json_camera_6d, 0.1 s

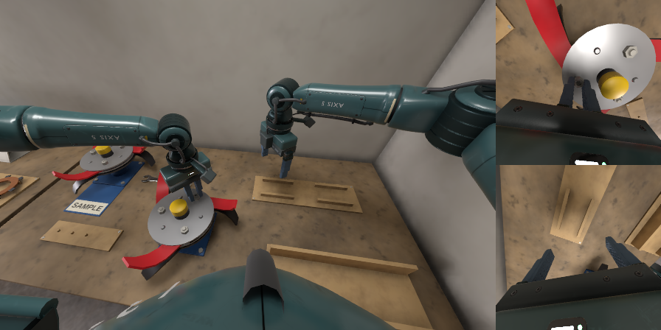R 80 -7 535, -1 73 69, 44 62 -65, 98. L -152 85 497, -1 73 69, -78 43 -47, 16. Base. Camera 527, 0 -73 -69
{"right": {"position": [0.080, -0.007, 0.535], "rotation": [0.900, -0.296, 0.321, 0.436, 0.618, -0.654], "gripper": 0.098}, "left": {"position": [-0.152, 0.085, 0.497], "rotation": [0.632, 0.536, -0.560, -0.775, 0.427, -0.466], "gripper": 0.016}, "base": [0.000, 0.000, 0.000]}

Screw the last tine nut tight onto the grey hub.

{"right": {"position": [0.080, -0.007, 0.535], "rotation": [0.900, -0.296, 0.321, 0.437, 0.618, -0.654], "gripper": 0.098}, "left": {"position": [-0.152, 0.088, 0.500], "rotation": [0.632, 0.536, -0.559, -0.775, 0.428, -0.465], "gripper": 0.009}, "base": [0.000, 0.000, 0.000]}
